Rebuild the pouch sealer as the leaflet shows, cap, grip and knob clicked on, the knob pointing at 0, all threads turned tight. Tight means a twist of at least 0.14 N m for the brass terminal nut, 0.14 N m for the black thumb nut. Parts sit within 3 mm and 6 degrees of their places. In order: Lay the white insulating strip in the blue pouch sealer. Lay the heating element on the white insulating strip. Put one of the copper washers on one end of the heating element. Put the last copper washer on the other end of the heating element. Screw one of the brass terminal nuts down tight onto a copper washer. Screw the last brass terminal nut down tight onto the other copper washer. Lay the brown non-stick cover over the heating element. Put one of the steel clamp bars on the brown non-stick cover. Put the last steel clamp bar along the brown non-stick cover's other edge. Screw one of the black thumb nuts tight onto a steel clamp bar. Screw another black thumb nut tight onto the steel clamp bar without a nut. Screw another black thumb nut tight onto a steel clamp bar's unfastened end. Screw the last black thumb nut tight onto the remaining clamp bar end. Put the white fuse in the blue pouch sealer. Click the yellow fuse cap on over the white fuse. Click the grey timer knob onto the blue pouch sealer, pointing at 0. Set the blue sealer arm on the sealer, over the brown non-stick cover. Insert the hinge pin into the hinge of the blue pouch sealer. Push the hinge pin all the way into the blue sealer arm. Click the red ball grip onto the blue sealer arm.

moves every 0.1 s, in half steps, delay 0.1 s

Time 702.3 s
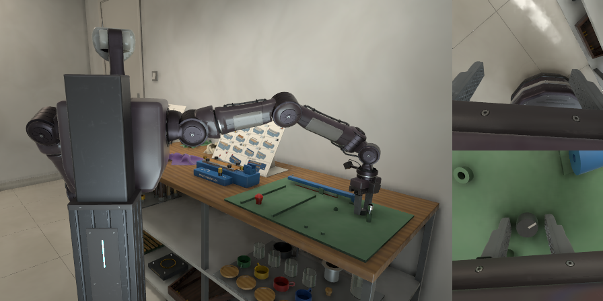C513 R623615502500600500587500549043e545522491 L362649605500600500600500506110e364604518

R499498498500500500460
R496498498500500500460
R496498498
R498498497500500500464
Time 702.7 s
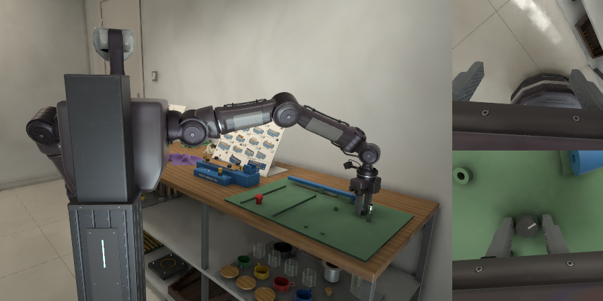C513 R623615502500600500587500549027e545522492 L362649605500600500600500506110e364604518

hold
hold
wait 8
R496480498
R493462498
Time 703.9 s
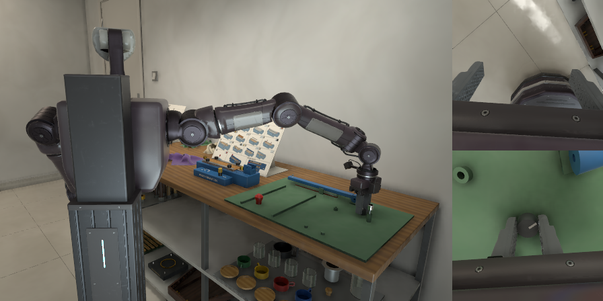C513 R623615502500600500587500549027e545521492 L362649605500600500600500506110e364604518

R481450504502496499500
R459452515502492499500
R434466526500486500500
R414482535500482503500e470434472
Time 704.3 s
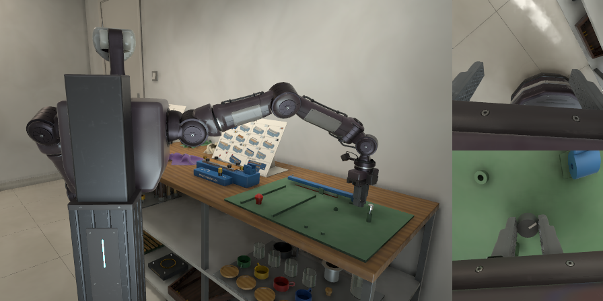C513 R615605505501600500584499554027e541508486 L362649605500600500600500506110e364604518

R405490540501480502500e467440472
R403492541500480500500
R402492542500480500500
R403490541501480502500
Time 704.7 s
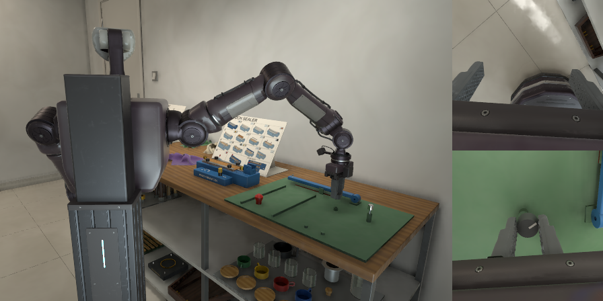C513 R594603514501600500575499567027e533496479 L362649605500600500600500506110e364605518

R403490541501480502500
R405492540498480501500
R403492541498480501500
R405492542501480502500
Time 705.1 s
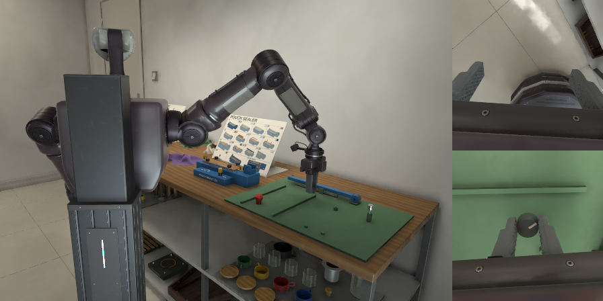C513 R576601522501600500565500576027e528490476 L362649605500600500600500506110e364604518

R406490544501480502500
R406490544501480502500e500500493
R407492546500480500500e510512493
R409492549500480500500e514514505
